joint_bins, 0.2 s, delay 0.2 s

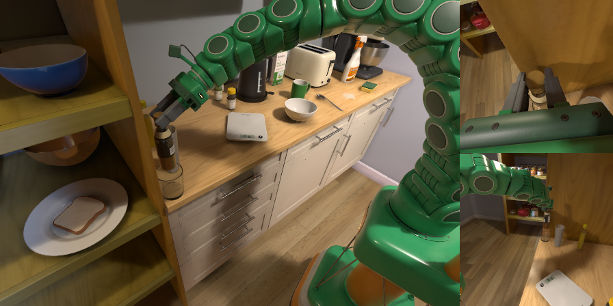R joints -39 9 16 20 27 12 107, 687 453 269, 28 79 -55, 95 -33 1, 28. Camera 262 731 564, 46 -62 -64, -78 -62 3

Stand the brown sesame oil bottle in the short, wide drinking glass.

123 129 135 130 122 125 120 68
